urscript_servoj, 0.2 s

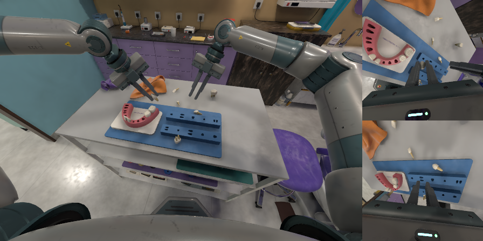R joints 93 28 -84 90 -66 84 84, 596 -35 146, -21 37 -91, -39 -88 -27, 19. L joints 117 50 -109 122 -78 57 104, 553 147 172, 21 -39 -90, 52 -73 44, 20. Torso joints 655. Base. Camera 132 4 515, 63 3 -77, 5 -100 0
servoj([1.6232, 0.4877, -1.4574, 1.5736, -1.1585, 1.4676, 1.4667]) # right
rq_move(217) # right
servoj([2.0466, 0.8701, -1.9024, 2.1329, -1.3591, 0.9947, 1.8224]) # left
rq_move(215) # left
set_torso([0.655])
set_base([0.000, 0.000, 0.0000])

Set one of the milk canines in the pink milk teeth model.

servoj([1.6132, 0.4809, -1.4763, 1.6432, -1.3031, 1.5136, 1.0670]) # right
servoj([2.0825, 0.9106, -1.9726, 2.0837, -1.2988, 1.2049, 1.6518]) # left
rq_move(254) # left
